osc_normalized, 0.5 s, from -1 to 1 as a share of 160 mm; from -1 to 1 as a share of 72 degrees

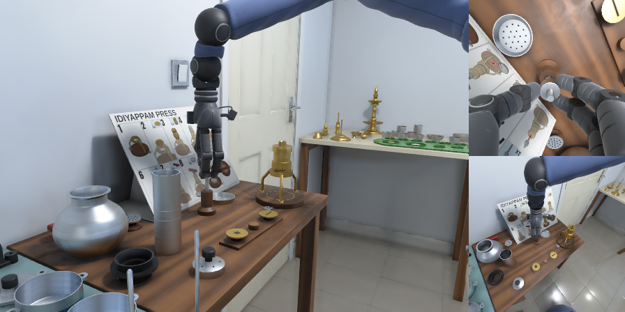R 769 -132 123, 0 0 -100, -83 55 0, 16, tips 0 -19 176, 15 21 178, -15 19 178. Base. Camera 183 575 355, 56 -80 -21, -82 -58 1

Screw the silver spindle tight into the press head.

[-0.052, -0.115, 0.337, 0.005, -0.002, 0.285, 0.98, 0.000, 0.000, 0.000, 0.000, 0.000, 0.000, 0.000, 0.000, 0.000, 0.000, 0.000, 0.000]
